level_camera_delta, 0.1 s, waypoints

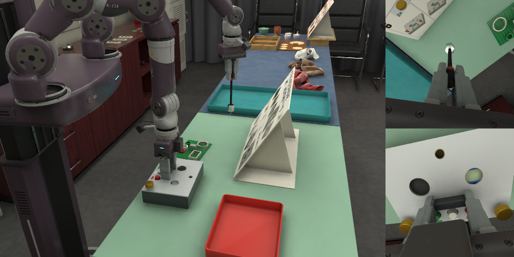R -92 589 893, -1 100 0, -26 0 -97, 47. L 135 414 1269, 0 100 0, -95 0 -31, 13. Base. Camera 1451, -1 45 89, 100 3 0

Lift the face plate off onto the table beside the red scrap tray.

R500499500500500501490 L499500500500501500487 B500500500
